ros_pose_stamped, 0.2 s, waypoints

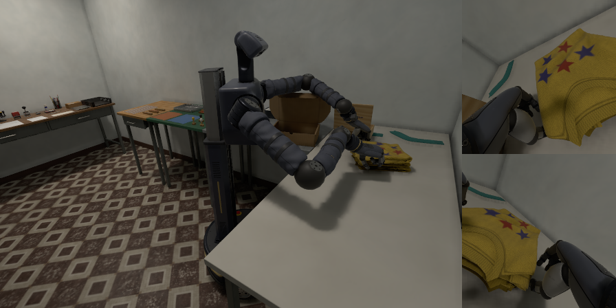R 601 -99 43, 30 14 -94, 95 -2 30, 17, tips 15 24 124, 15 69 125, 6 43 75, -10 40 66, -22 39 60. L 605 135 42, -5 0 -100, -100 -6 5, 17, tips 15 -24 125, 15 -69 125, 6 -44 75, -10 -40 66, -22 -39 59. Base. Camera 210 -1091 561, -21 88 -42, 98 20 -8
right_pose: {position: {x: 0.6006, y: -0.0995, z: 0.0434}, orientation: {x: 0.698, y: 0.697, z: 0.155, w: 0.058}}
right_gripper: {position: 0.0168}
right_thumb: {thumb_x: 0.0149, thumb_y: 0.0245, thumb_z: 0.1245}
right_index: {index_x: 0.0147, index_y: 0.0693, index_z: 0.1253}
right_middle: {middle_x: 0.0064, middle_y: 0.0433, middle_z: 0.0745}
right_ring: {ring_x: -0.0099, ring_y: 0.0404, ring_z: 0.0665}
right_little: {little_x: -0.0217, little_y: 0.0389, little_z: 0.0599}
left_pose: {position: {x: 0.6051, y: 0.1347, z: 0.0423}, orientation: {x: 0.729, y: -0.684, z: -0.017, w: 0.018}}
left_gripper: {position: 0.0169}
left_thumb: {thumb_x: 0.0152, thumb_y: -0.0244, thumb_z: 0.1247}
left_index: {index_x: 0.0152, index_y: -0.0690, index_z: 0.1255}
left_middle: {middle_x: 0.0064, middle_y: -0.0435, middle_z: 0.0746}
left_ring: {ring_x: -0.0097, ring_y: -0.0403, ring_z: 0.0657}
left_little: {little_x: -0.0216, little_y: -0.0388, little_z: 0.0595}
base: {forward: 0.0000, left: 0.0000, turn_left: 0.000}

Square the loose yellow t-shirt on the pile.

right_pose: {position: {x: 0.6010, y: -0.0945, z: 0.0426}, orientation: {x: 0.698, y: 0.697, z: 0.155, w: 0.058}}
right_gripper: {position: 0.0167}
right_thumb: {thumb_x: 0.0148, thumb_y: 0.0251, thumb_z: 0.1241}
right_index: {index_x: 0.0148, index_y: 0.0689, index_z: 0.1249}
right_middle: {middle_x: 0.0062, middle_y: 0.0434, middle_z: 0.0740}
right_ring: {ring_x: -0.0099, ring_y: 0.0405, ring_z: 0.0665}
right_little: {little_x: -0.0215, little_y: 0.0389, little_z: 0.0600}
left_pose: {position: {x: 0.6049, y: 0.1296, z: 0.0432}, orientation: {x: 0.729, y: -0.684, z: -0.018, w: 0.019}}
left_gripper: {position: 0.0170}
left_thumb: {thumb_x: 0.0153, thumb_y: -0.0242, thumb_z: 0.1249}
left_index: {index_x: 0.0150, index_y: -0.0690, index_z: 0.1256}
left_middle: {middle_x: 0.0063, middle_y: -0.0435, middle_z: 0.0746}
left_ring: {ring_x: -0.0097, ring_y: -0.0406, ring_z: 0.0656}
left_little: {little_x: -0.0214, little_y: -0.0388, little_z: 0.0595}
